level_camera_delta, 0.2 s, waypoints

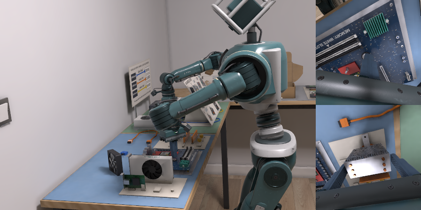R 22 522 1958, 0 100 0, 27 0 96, 104. L 26 594 1609, -1 100 1, -81 0 -58, 0. Base. Camera 638, -2 22 97, 100 8 0

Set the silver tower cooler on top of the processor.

R500502500500500500475 L502487484500532500515 B500500500
